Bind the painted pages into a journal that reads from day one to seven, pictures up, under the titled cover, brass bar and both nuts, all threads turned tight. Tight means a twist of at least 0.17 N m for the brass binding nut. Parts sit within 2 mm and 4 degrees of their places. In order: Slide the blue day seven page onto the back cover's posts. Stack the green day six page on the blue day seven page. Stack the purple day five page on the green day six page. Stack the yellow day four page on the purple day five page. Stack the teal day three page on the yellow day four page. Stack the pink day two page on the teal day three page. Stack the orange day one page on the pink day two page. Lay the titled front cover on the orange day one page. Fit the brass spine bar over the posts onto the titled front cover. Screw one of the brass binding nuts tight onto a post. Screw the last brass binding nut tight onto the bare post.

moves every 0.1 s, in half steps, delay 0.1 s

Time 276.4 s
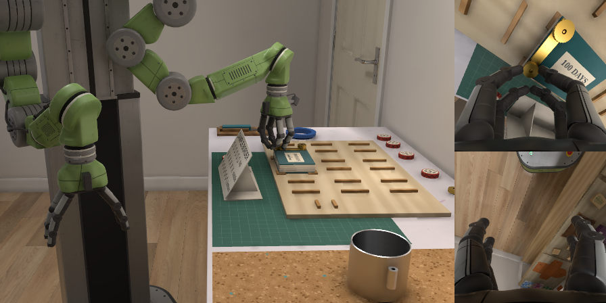C519 R431621476500600500588500548126t518426647i518574647m482574647r482426647e385581533 L537613598500600500577500436022t518519647i518481647m482492643r482507643e465572587

L514500496500392500500t500503499i500496499m500496500r500504500e514498502
L513500498500392500500t500504499i500495500m500490502r500511502e512496502
L512500502500394500500i500497500m500489503r500512503e514498502
L513498504500394500500m500490503r500510503e514498502
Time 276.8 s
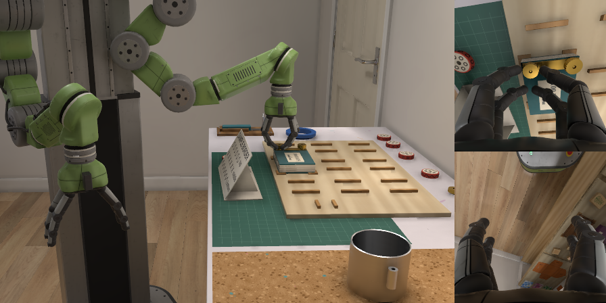C519 R431621476500600500588500548126t518426647i518574647m482574647r482426647e385581533 L540613597500600500600500500029t518522646i518477646m482488643r482512643e467572588

L514498509500392500500m500494502r500506502e516500503
L513498512500392500500m500496501e516502503
L508500513500392500500r500502500e512500502
L506498514500398500500e508500502
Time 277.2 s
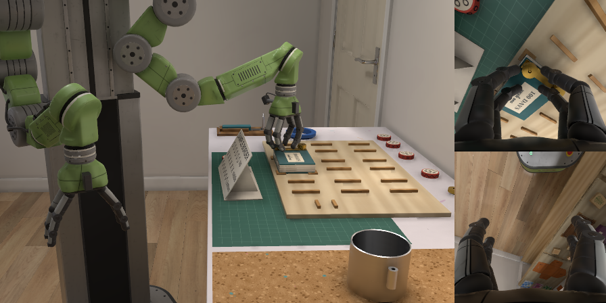C519 R431621476500600500588500548126t518426647i518574647m482574647r482426647e385581533 L544613599500600500563500578031t518524646i518476646m482478646r482522646e471572588

L503498511500424500500r500501500e506500502
L500500508500450500500e502500501
L500500506501462498500
L500500506501464498500
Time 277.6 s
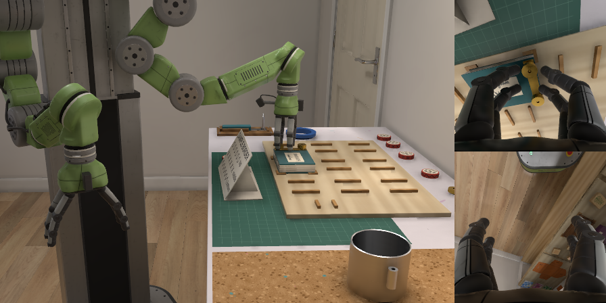C519 R431621476500600500588500548126t518426647i518574647m482574647r482426647e385581533 L545613601500600500519500598031t518524646i518476646m482477646r482523646e472572589

L498498506500466500500e500498500
L498498508500460500500
L496500511500436500500e500502500
L494502513500416500500e499504502
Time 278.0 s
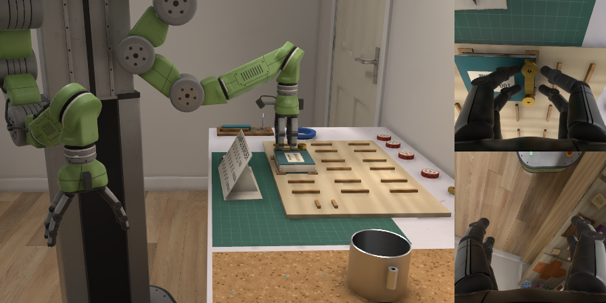C519 R431621476500600500588500548126t518426647i518574647m482574647r482426647e385581533 L545613602500600500491500600031t518524646i518476646m482477646r482523646e472572589

L495500509500440500500e500504500
hold
hold
hold
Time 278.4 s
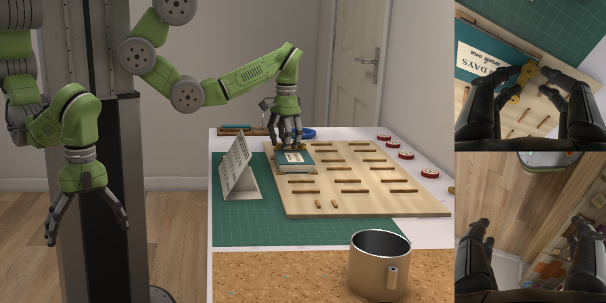C519 R431621476500600500588500548126t518426647i518574647m482574647r482426647e385581533 L544613604500600500452500588031t518524646i518476646m482477646r482523646e472573589

L500498500500500500500
L501498498
L501498498
hold
hold
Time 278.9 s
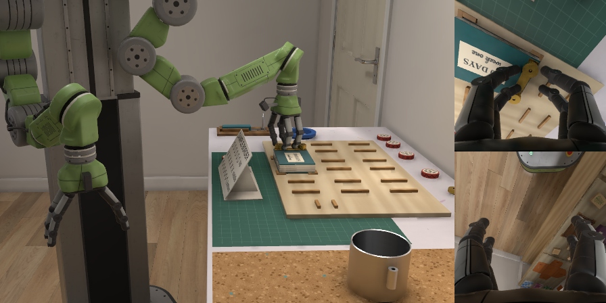C519 R431621476500600500588500548126t518426647i518574647m482574647r482426647e385581533 L544613604500600500452499588031t518524646i518476646m482477646r482523646e472573589

Lt500498500i500502500m500502500r500498500
Lt500493500i500508500m500508500r500492500
Li500505500m500505500r500495500
Lt500492498i500513496m500513496r500487496
Lt501481491i500528486m500528486r500472486
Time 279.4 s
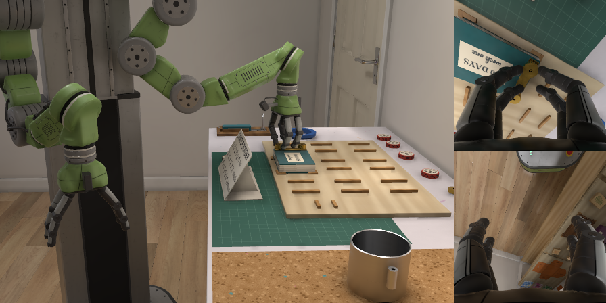C519 R431621476500600500588500548126t518426647i518574647m482574647r482426647e385581533 L544613604500600500452499588020t518518646i518482646m482484646r482516646e472573589

Lt501470484i500542474m500539475r500461475
Lt500469482i500543472m500531478r500469478
Lt500468482i500543472m500530479r500469479
hold
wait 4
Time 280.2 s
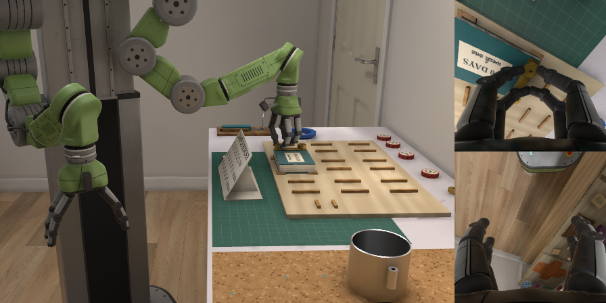C519 R431621476500600500588500548126t518426647i518574647m482574647r482426647e385581533 L544613604500600501452499588016t519516645i518484645m482495641r482504641e472573589

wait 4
L502498494500542500500
L502498488500584500500
L501498484500602500500
L498498485500602500500
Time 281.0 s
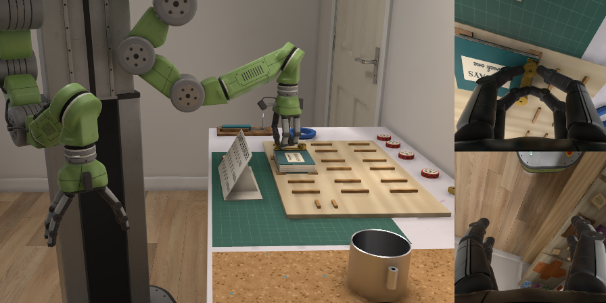C519 R431621476500600500588500548126t518426647i518574647m482574647r482426647e385581533 L545613602500600501490499600016t519516645i518484645m482495641r482504641e472571589

L494498486498602499500
L492498485498602499500
L490498486500604500500t499469482i501543472e488494498
L487498490500604500500i501544471e488500498
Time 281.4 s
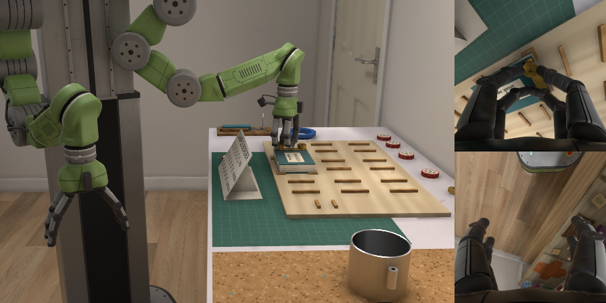C519 R431621476500600500588500548126t518426647i518574647m482574647r482426647e385581533 L544613599500600500562500579016t519516645i518484645m482495641r482504641e469568588

L484498491500602500500i501544471e486502498
L485498495500600500500i501544471e486502498
L486498498500588500500i501543472e488500498
L487498500500574500500i502544471e490498499
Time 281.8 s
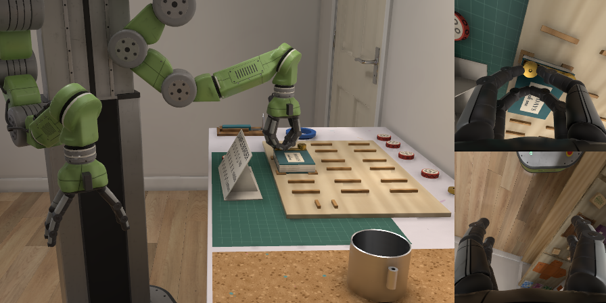C519 R431621476500600500588500548126t518426647i518574647m482574647r482426647e385581533 L541613597500600500599500516016t519516645i518484645m482495641r482504641e466568588

L489498501500558500500i502544471e492500500
L491498501500546500500i502544471e494500500
L495498503500528500500i502544471
Li502544471
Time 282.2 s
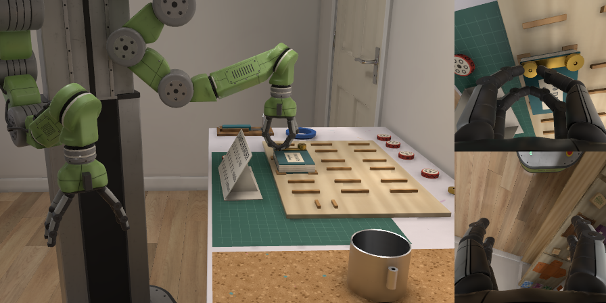C519 R431621476500600500588500548126t518426647i518574647m482574647r482426647e385581533 L539613597500600500598500480016t519516645i518484645m482495641r482504641e465569587

Li502544471
Li502544471
L499498502500504500500i502544471
L495498503500522500500i502544471e498502499
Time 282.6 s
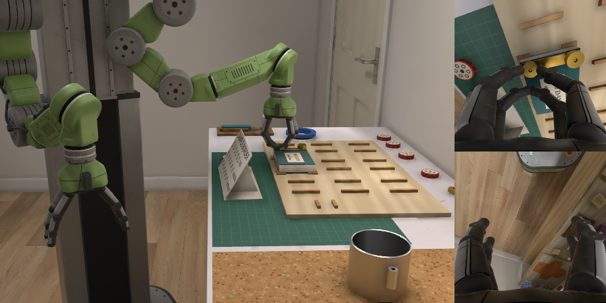C519 R431621476500600500588500548126t518426647i518574647m482574647r482426647e385581533 L539613597500600500597500476016t519516645i518483645m482495641r482504641e465568587

L492498504500538500500i502544471
L495498503500530500500i502544471
Li503544471
Li503544471
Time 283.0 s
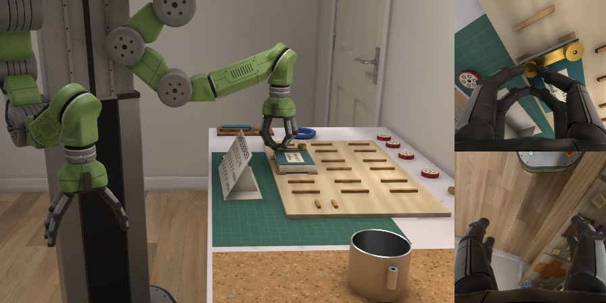C519 R431621476500600500588500548126t518426647i518574647m482574647r482426647e385581533 L538613597500600500591500459017t519516645i518484645m482495641r482504641e464568587

Li503544471
Lt499476488i502535481m500524486r500476485
Lt500491497i501513496m500509496r500491496
Lt500501500i500500501m500500499r500500501
Lt500501500i500499500m500499500r500501500
Lt499502499i500499499m500499499r500501499
Lt500502500i500499499m500499500r500502499
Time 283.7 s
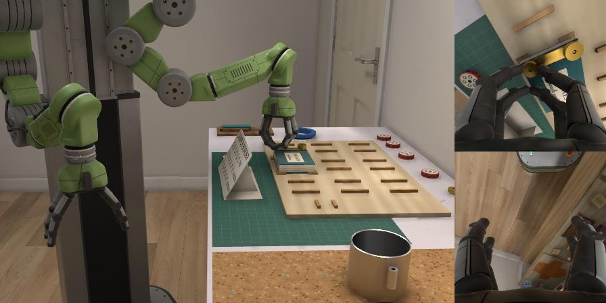C519 R431621476500600500588500548126t518426647i518574647m482574647r482426647e385581533 L539613597500600500591500459021t520518646i518481647m482493642r482506642e464568587

Lt500504500i500497499m500497500r500503500
Lt500503500
Lt499500500
Lt499500500m500492502r500509502
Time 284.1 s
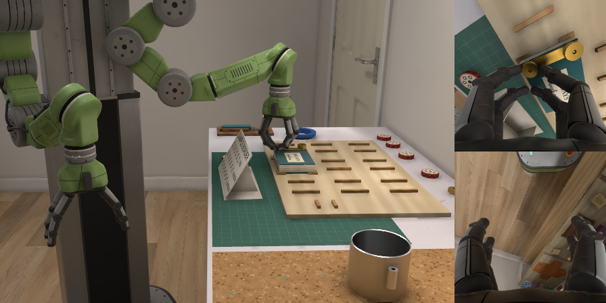C519 R431621476500600500588500548126t518426647i518574647m482574647r482426647e385581533 L539613597500600500591500458028t519522646i518478646m482490642r482509642e464568587

Lt499501501i500499501m500490504r500511504
Lm500490504r500511504
Lt500502501m500493503
Lm500496501r500504501
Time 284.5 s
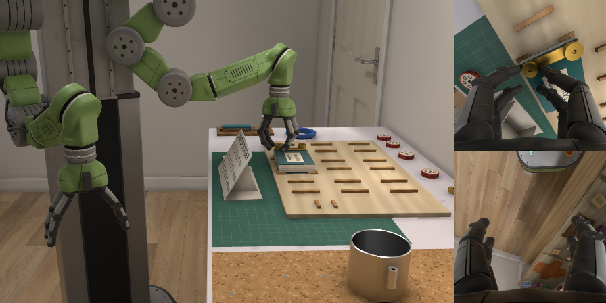C519 R431621476500600500588500548126t518426647i518574647m482574647r482426647e385581533 L539613597500600500591500458030t518523646i518477646m482479646r482521646e464568587

hold
L497496501t500502500i500498500m500497500r500504500
L497482501t500508500i500492500m500491500r500509500e502500501
L499464502501500498500t500513500i500487500m500486500r500514500e506496502
L501442503501500490500t500516500i500483500m500483500r500517500e500496500
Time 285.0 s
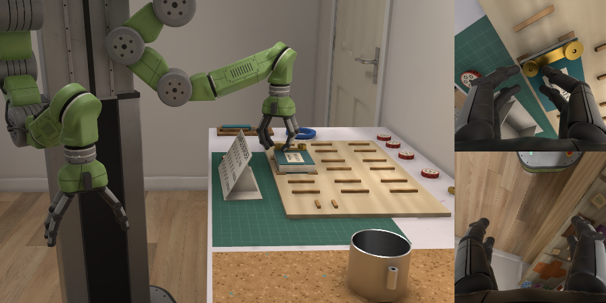C519 R431621476500600500588500548126t518426647i518574647m482574647r482426647e385581533 L538612597500600500591500458036t519526647i518474647m482474646r482526646e465568587

L502424501503500484500t500512500i500487500r500513500e492492500
L508412500502500480500e498488499
L516408503503500478500m500497500e506486500
Re500498500 L515422505502500480500e510494501
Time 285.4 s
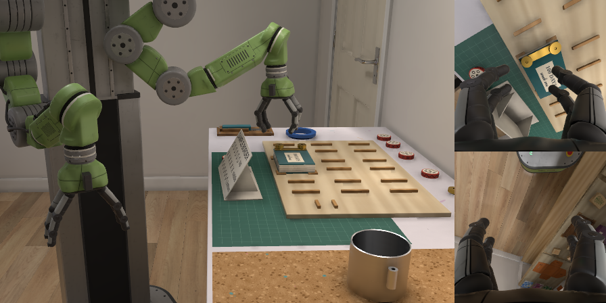C519 R431621476500600500588500548126t518426647i518574647m482574647r482426647e385581533 L540596597511599501590490458068t519542647i518458647m482459646r482542647e464566587

L513438504503500482500e506498500
L508466502502500488500e502498501
Re500498500 L502488501e502500501
L499498502500500500500
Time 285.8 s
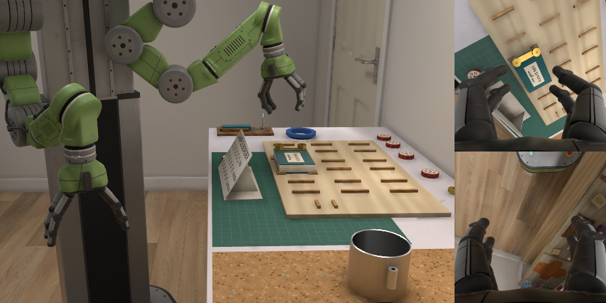C519 R431621476500600500588500548126t518426647i518574647m482574647r482426647e385581533 L543583598524597503588479458070t519543647i518457647m482458647r482543646e465565587

hold
hold
hold
L498500499
hold
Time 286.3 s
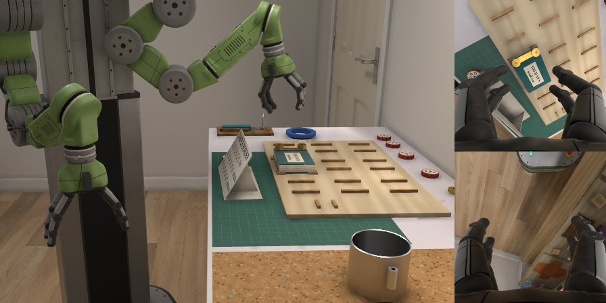C519 R431621476500600500588500548126t518426647i518574647m482574647r482426647e385581533 L543583598524597503588479458070t519543647i518457647m482458647r482543646e465566587

hold
hold
hold
hold
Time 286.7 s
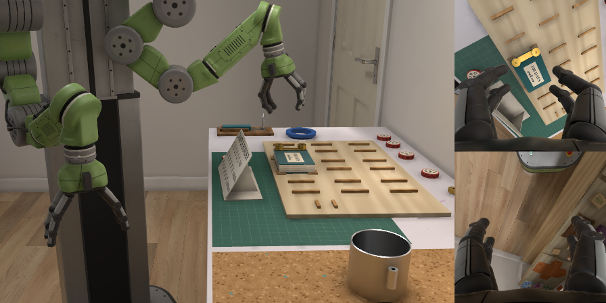C519 R431621476500600500588500548126t518426647i518574647m482574647r482426647e385581533 L543583598524597503588479458070t519543647i518457647m482458647r482543646e465566587

hold
hold
hold
hold
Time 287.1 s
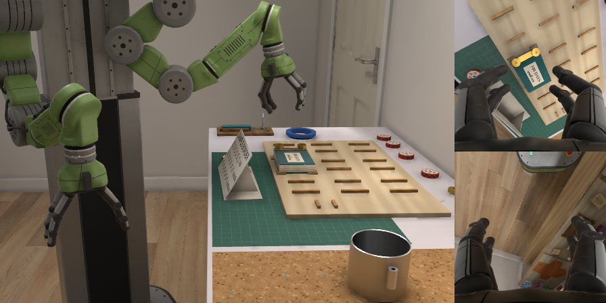C519 R431621476500600500588500548126t518426647i518574647m482574647r482426647e385581533 L543583598524597503588479458070t519543647i518457647m482458647r482543646e465566587

done
